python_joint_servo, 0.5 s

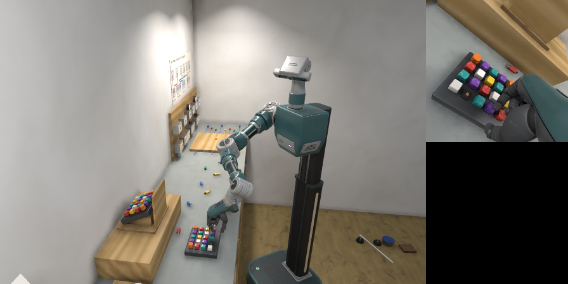R joints 67 -9 -86 67 34 -98 107, 550 179 63, -5 4 -100, 84 -54 -6, 12, tips 15 28 125, 15 66 126, 7 44 74, -10 40 66, -21 39 59. Torso joints 775. Base. Camera 956 1060 866, -37 -84 -39, -91 40 0
arm.servo_j([1.168, -0.165, -1.509, 1.165, 0.596, -1.710, 1.868])
arm.gripper.move(0.012)
arm.move_thumb(0.015, 0.028, 0.125)
arm.move_index(0.015, 0.066, 0.126)
arm.move_middle(0.007, 0.044, 0.074)
arm.move_ring(-0.010, 0.040, 0.066)
arm.move_little(-0.021, 0.039, 0.059)
torso.move(0.775)
base.move(0.000, 0.000, 0.000)

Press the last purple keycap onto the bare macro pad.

arm.servo_j([1.156, -0.178, -1.515, 1.137, 0.586, -1.691, 1.866])
arm.move_thumb(0.015, 0.027, 0.125)
arm.move_index(0.014, 0.066, 0.126)
arm.move_middle(0.006, 0.044, 0.073)
arm.move_ring(-0.010, 0.040, 0.065)
arm.move_little(-0.021, 0.040, 0.059)
